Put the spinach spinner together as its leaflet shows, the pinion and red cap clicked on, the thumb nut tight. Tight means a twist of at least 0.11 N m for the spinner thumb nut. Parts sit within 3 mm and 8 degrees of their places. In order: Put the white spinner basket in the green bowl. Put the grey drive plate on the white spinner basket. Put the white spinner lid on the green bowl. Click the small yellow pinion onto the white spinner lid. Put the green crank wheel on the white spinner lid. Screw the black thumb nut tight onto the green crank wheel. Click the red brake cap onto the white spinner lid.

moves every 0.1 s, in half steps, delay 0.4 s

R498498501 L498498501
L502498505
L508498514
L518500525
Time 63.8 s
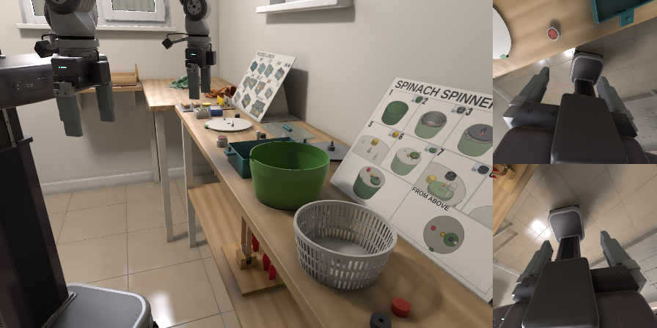C523 R424548398499600500481500402094e390429399 L466547483499600500482500402094e424434488

L527500536499500498500
L528500538
L520498530
L510498517
L503498507
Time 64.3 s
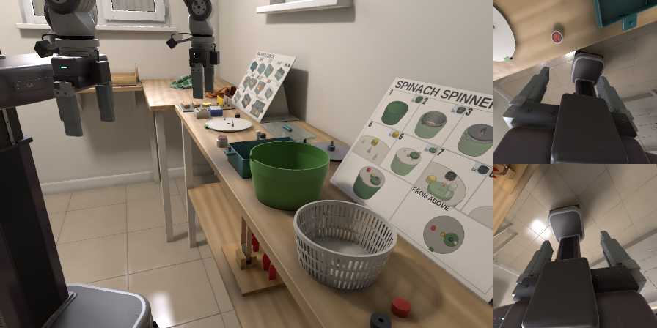C523 R424548398499600500481500402094e390429399 L469548487499600500481500402094e425435489

hold
hold
hold
hold
L497498499
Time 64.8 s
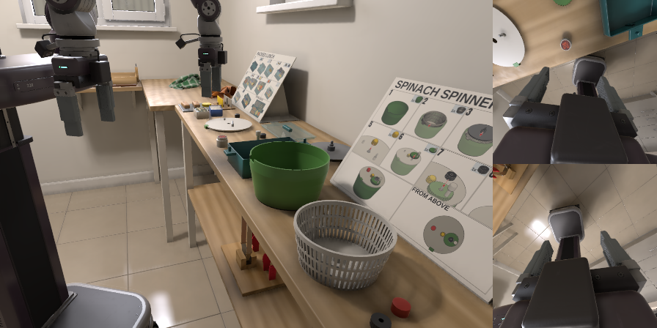C523 R424548398499600500481500402094e390429399 L473548493500600499481499402094e428437493

L497496497
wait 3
B502499502
B508495506
R499500498 B516490512
B524485518
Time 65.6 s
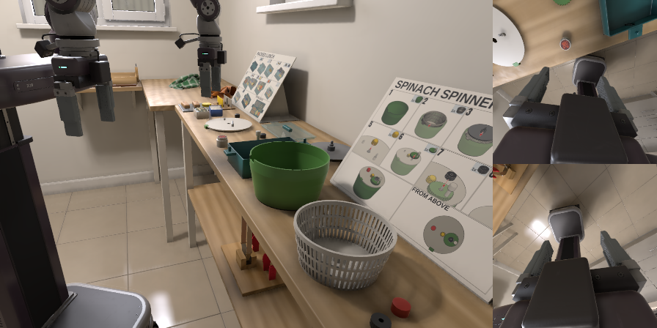C523 R424548398499600500481500402094e390429399 L473548492500600500481500402094e428437492

B531481524
B539477529
B545474533
B550470538
B554468541
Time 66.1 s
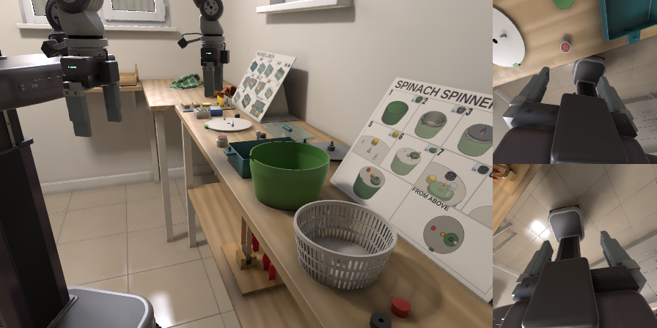C523 R430547396500600500485500401094e397430395 L476547492500600499485499401094e432437490

B557467543
B561465546
B561465546
B561465546
B560466545
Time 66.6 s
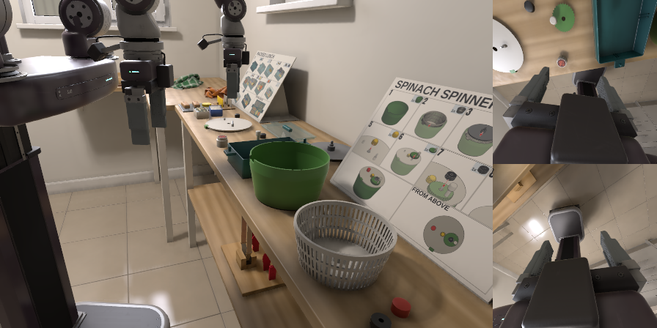C523 R458548388499600500497500400094e426430383 L492548489500600500497500400094e448437482

B557467543
B554468541
B549471537
B543474533
B538477529
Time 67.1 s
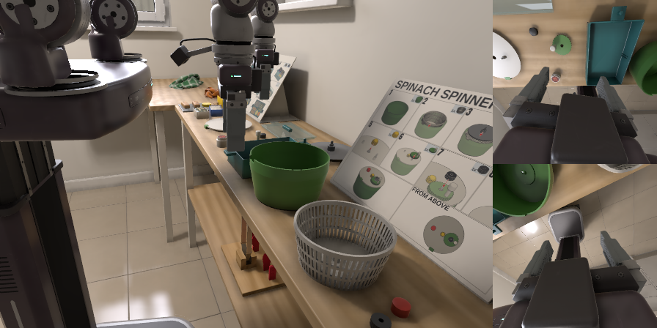C523 R497548384499600500514500401094e465430374 L513548488500600500514500401094e470437474

B531482523
B523486517
B515491512
B507496506
L494498501
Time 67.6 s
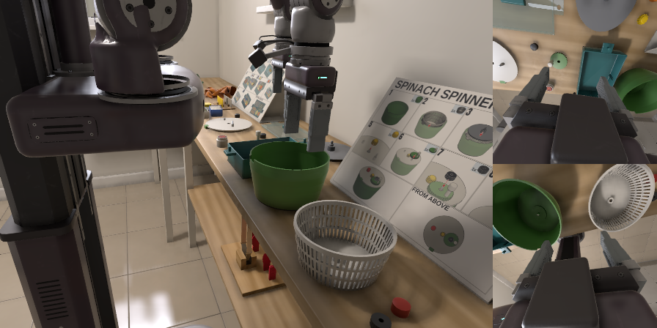C523 R527548385499600500527500404094e496429370 L529548491500600500527500404094e488437471

hold
hold
hold
hold
hold
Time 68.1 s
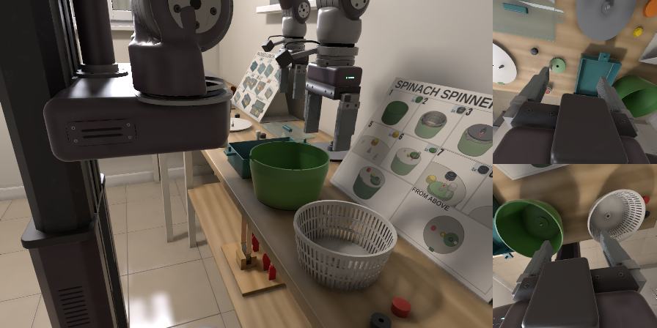C523 R535548386499600500531500405094e505429371 L533547492500600500531500405094e493436471

hold
hold
hold
hold
R502506490500500500460
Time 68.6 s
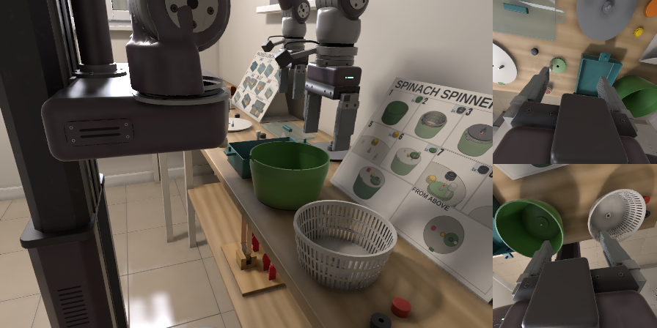C523 R535548386499600500531500405094e505430371 L533548492500600500531500405094e493437471

R502512479500500500460
R505520467500500500460
R508528455
R510538440
R512546431499500498469
